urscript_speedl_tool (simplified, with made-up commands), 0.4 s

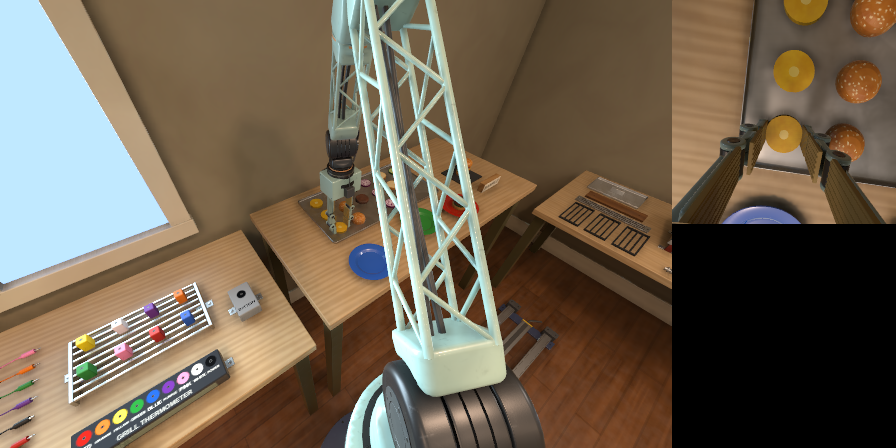R 15 736 764, 0 100 0, 82 0 57, 52. Camera 765, 0 69 72, 100 0 0

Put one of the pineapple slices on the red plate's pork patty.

speedl(in_tool([-0.007, 0.017, -0.067, 0.00, 0.00, 0.00]), a=5)
rq_move(181)
